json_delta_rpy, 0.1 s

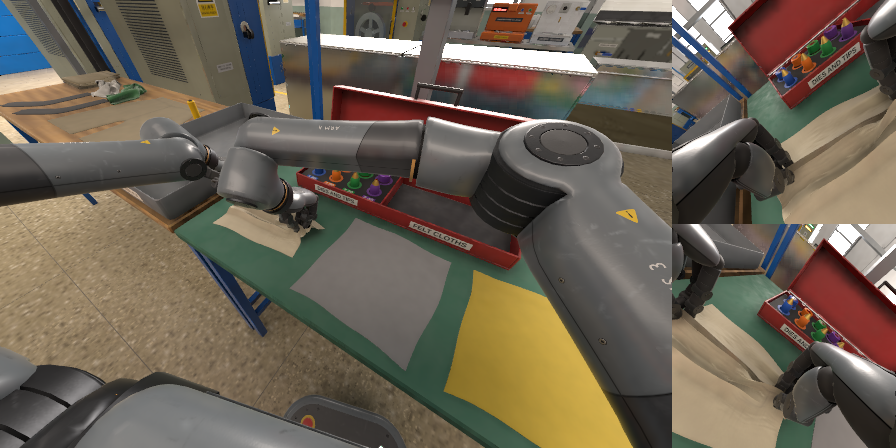R 467 199 32, 0 0 -100, 96 -29 0, 0, tips 17 39 122, 24 55 125, 6 55 124, -14 43 56. L 533 373 31, 0 0 -100, -96 29 0, 0, tips 17 -40 122, 24 -54 126, 6 -54 123, -14 -43 56. Base. Head 14 46. Camera 128 20 418, 68 17 -72, 25 -97 0

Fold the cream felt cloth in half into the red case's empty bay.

{"right": {"position": {"x": -0.1, "y": -0.3, "z": 3.0}}, "left": {"position": {"x": -0.4, "y": 0.2, "z": 3.4}}}
